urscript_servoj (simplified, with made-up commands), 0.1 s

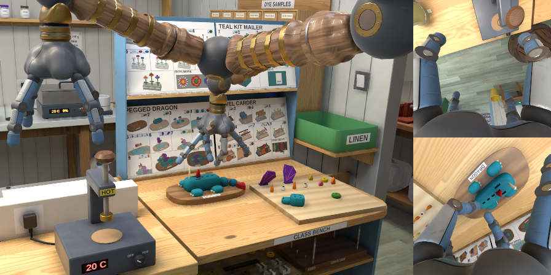R joints 43 87 -115 92 82 -65 79, 723 -267 998, 5 -4 -100, 89 -44 6, 19, tips 0 -20 179, 144 0 159, 0 19 179, -144 0 159. L joints -24 75 70 98 -77 -112 20, 675 450 1257, 0 0 -100, 0 -100 0, 195, tips 0 110 179, 110 0 179, 0 -110 179, -110 0 179. Torso joints 522. Base. Camera -66 1055 1490, 51 -82 -26, -84 -54 4
right: servoj([0.7511, 1.5164, -2.0002, 1.6028, 1.4227, -1.1414, 1.3701])
right: rq_move(230)
right: set_thumb([0.000, -0.020, 0.179])
right: set_index([0.144, 0.000, 0.159])
right: set_middle([0.000, 0.019, 0.179])
right: set_ring([-0.144, 0.000, 0.159])
left: servoj([-0.4141, 1.3150, 1.2186, 1.7178, -1.3496, -1.9461, 0.3555])
left: rq_move(0)
left: set_thumb([0.000, 0.110, 0.179])
left: set_index([0.110, 0.000, 0.179])
left: set_middle([0.000, -0.110, 0.179])
left: set_ring([-0.110, 0.000, 0.179])
set_torso([0.522])
set_base([0.000, 0.000, 0.0000])

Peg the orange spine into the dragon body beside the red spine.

right: servoj([0.8530, 1.5306, -2.0217, 1.6944, 1.4136, -1.1292, 1.4090])
right: rq_move(229)
right: set_index([0.145, 0.000, 0.158])
right: set_middle([0.000, 0.020, 0.178])
right: set_ring([-0.145, 0.000, 0.158])
left: servoj([-0.4143, 1.3143, 1.2191, 1.7168, -1.3483, -1.9447, 0.3566])
set_base([0.000, 0.000, 0.0001])
